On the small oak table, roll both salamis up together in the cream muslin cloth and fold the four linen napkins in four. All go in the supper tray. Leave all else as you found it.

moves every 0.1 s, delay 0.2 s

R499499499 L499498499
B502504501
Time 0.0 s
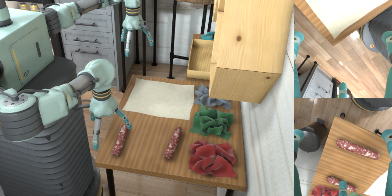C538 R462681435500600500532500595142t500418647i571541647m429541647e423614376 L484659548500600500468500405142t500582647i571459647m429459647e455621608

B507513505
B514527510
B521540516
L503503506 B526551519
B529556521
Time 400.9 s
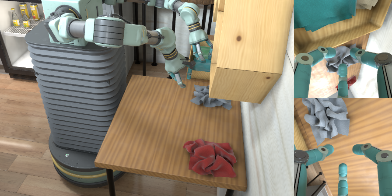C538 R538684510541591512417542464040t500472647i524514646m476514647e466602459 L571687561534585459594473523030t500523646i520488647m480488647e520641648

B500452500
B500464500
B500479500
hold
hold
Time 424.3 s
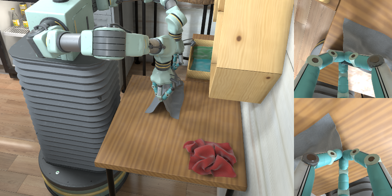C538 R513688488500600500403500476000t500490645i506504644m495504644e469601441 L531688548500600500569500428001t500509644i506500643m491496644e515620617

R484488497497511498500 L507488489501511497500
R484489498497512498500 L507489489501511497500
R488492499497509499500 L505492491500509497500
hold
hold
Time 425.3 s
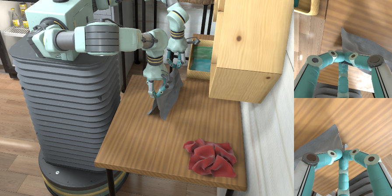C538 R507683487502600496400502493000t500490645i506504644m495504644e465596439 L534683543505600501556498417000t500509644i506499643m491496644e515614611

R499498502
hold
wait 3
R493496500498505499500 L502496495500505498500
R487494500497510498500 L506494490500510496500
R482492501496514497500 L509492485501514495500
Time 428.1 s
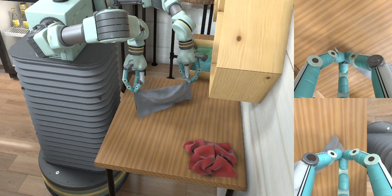C538 R485681494494596474430515570000t500490645i506504644m495504644e472592451 L546681509517596480471485406000t500509644i505499643m492496644e515616588

R496506514496506499500 L498505502496506499500
R496508519496504499500 L498508510496505500500
R497511523496503498500 L498510516496504500500
R497512526496502498500 L498512521495503501500
R497513527496502498500 L497513523495503501500
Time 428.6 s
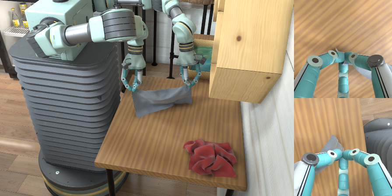C538 R483683499491595470440519577000t500490645i506504644m495504644e477594457 L545684506515595472458481411000t500509644i505499643m492496644e515620589

R497514526496501498500 L497514523495502501500
R497514524496500497500 L497514523495501501500
R496515522495499497500 L497515522495501502500
R496515522495499496500 L497516523495501503500
R496516522495499496500 L497516523495501503500
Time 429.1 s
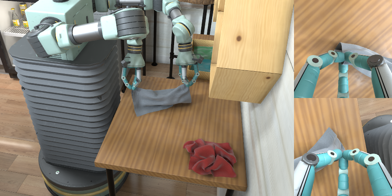C538 R483689510493593464442526577000t500490645i506504644m495504644e484598471 L545689514513593465456474414000t500509644i505499643m492496644e517626602

R496516523495499496500 L497516523494501503500
R496516522495499496500 L497515522494501503500
R496516522495499496500 L497515522494501502500
R497515521495500497500 L497514521495501502500
R497514521496500497500 L497514521495500501500
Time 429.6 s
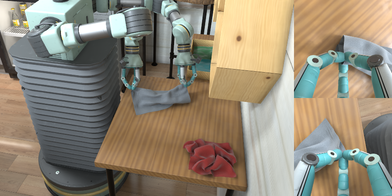C538 R482696518498590457442534574000t500490645i506504644m495504644e489604486 L544696524509590458456466417000t500509644i505499643m492496644e516633614

R497513520496500498500 L497513520495500501500
R496512520496499498500 L497513520495500501500
R496513520495499498500 L497512520495501501500
R497512520495499498500 L496512520495501501500
R497512519495500498500e500523527 L497512520495500501500
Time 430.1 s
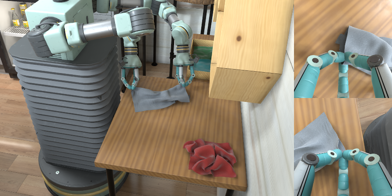C538 R481702527502587451443541571000t500490645i506504644m495504644e491610500 L543702532506587451456459420000t500509644i505499643m492496644e513640625

R497511519496500498500e500526522 L497511519495500500500
R496511519496500498500e500530519 L497511519495500500500
R497510518496500499500e499526518 L497510518495500500500
R497507512497500499500e499519513 L497506513
Re499510508
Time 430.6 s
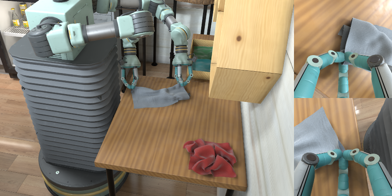C538 R480707535504584445444547568000t500490645i506504644m495504644e491618511 L543708540505584445456453424000t500509644i505499643m492496644e509645634

L499499501
hold
hold
R499499500
hold
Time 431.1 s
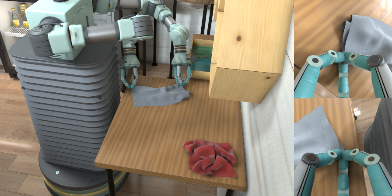C538 R480709538505582443444550567000t500490645i506504644m495504644e491623515 L542709544505582443456450425000t500509644i505499643m492496644e507647638

hold
hold
L498498499
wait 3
R499493496502500501500 L500492497502500499500
R500487493504500501500 L500486495504500499500
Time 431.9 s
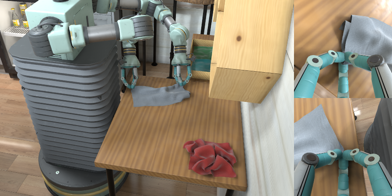C538 R480709538505582443444550567000t500490645i506504644m495504644e491623515 L542709543505582443456450425000t500509644i505499643m492496644e507647638

R500481490505499501500 L500481492506499499500
R500479489506499501500 L499479491507499500500
R500479489506499502500 L500479490507499499500
R500479489506500503500 L499478490506499499500
R500478488506500503500 L500478489506499499500
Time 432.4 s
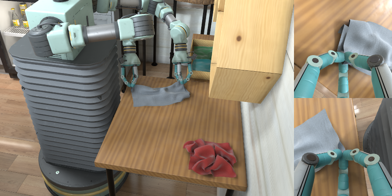C538 R480706537504584446444547568000t500490645i506504644m495504644e492619509 L543706542506584446456454423000t500509644i505499643m492496644e509643635

R499478487505500503500 L499477489506499499500
R499476486506500502500 L499476488507499499500
R499475485506500503500 L499475487508498498500
R499472485507500503500 L499472486508498498500
R500471484507500504500 L499471485508498498500
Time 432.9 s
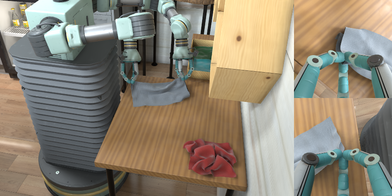C538 R480696532501589454442538572000t500490645i506504644m495504644e492612497 L543696538508589455457462418000t500509644i505499643m492496644e512635629

R500470483507501504500 L498470484508499498500
R499471482507501505500 L498470483508499497500
R499473481506501505500 L498472483508499497500
R499475481506500504500 L498474482507498497500
R499479480504500503500 L498479481505498498500
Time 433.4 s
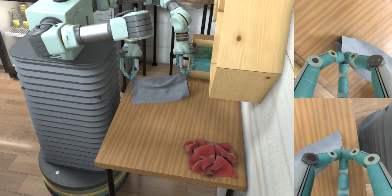C538 R480685526496593463440527576000t500490645i506504644m495504644e489605482 L543686532511593465458473414000t500509644i505499643m492496644e515624619

R499483480503500503500 L497483481504499498500
R499488479 L498489480502499498500
R499492478500500502500 L498492480501499498500
R498495476 L498494478
R498496475499499502500 L497495477500499498500
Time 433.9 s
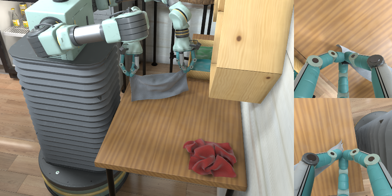C538 R480677518492595469439520577000t500490645i506504644m495504644e484600469 L543678525515595472459481411000t500509644i505499643m492496644e516616609

R497496474 L497495476
R497496473 L496496475499499498500
R497496472499499501500 L497496474
R497496471 L496496473498499498500
R497497469498499501500 L496497471
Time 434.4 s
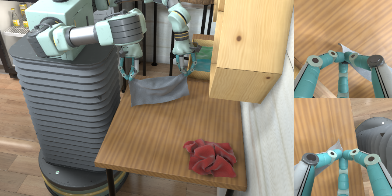C538 R479676507490594469438519577000t500490645i506504644m495504644e480598460 L542676516517595473460482410000t500509644i505499643m492496644e516614600

R497497468497499500500 L496497471498498499500
R497498467496498500500 L496498470497499499500
R497498469 L496498471496499499500
R497499478497499500500 L497498479
R498499488
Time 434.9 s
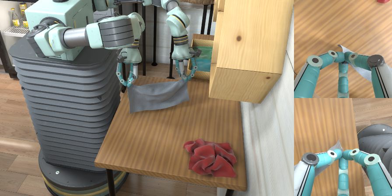C538 R478675495490594466437520575000t500490645i506504644m495504644e474596450 L541675504519594471461480410000t500509644i505499643m492496644e515615590

R499499497
hold
hold
hold
L499499501
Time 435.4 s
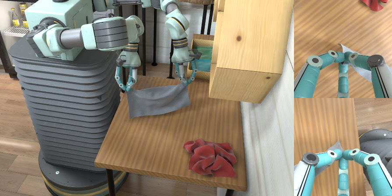C538 R478675489490593464436522574000t500490645i506504644m495504644e471595446 L540675498520593469461478411000t500509644i505499643m492496644e514616586

L499499502
hold
hold
hold
hold
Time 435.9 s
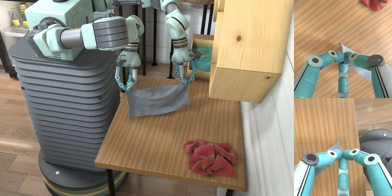C538 R478675489490593464436522574000t500490645i506504644m495504644e471595446 L540675498520593468461478411000t500509644i505499643m492496644e514616586

hold
hold
hold
hold
hold
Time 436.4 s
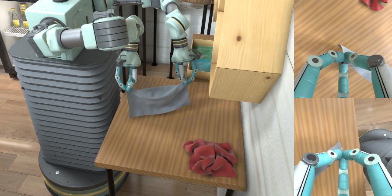C538 R478675489490593464436522574000t500490645i506504644m495504644e471595446 L540675498520593468461478411000t500509644i505499643m492496644e514616586

hold
hold
hold
hold
hold
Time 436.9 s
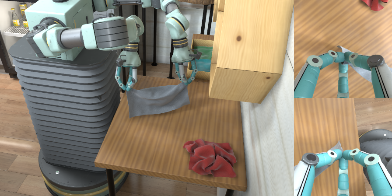C538 R478675489490593464436522574000t500490645i506504644m495504644e471595446 L540675498520593468461478411000t500509644i505499643m492496644e514616586

hold
R499503504499500499500 L499503504499500500500
R499507508498500499500 L499507507497501500500
R499511512497500498500 L500511510496501500500
R499511514496501498500 L500511512495501500500
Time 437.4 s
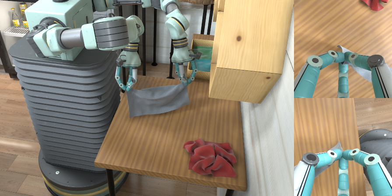C538 R478676489490593463436522574000t500490645i506504644m495504644e471595447 L540676499520593468461478411000t500509644i505499643m492496644e514616586

R499510515496501498500 L500510513496501500500
R499509515496501498500 L499509513496502500500
R499508516497500498500 L499508515496502500500
R499507518497500498500 L499506516496502501500
R499506520497500498500 L500506519497501501500
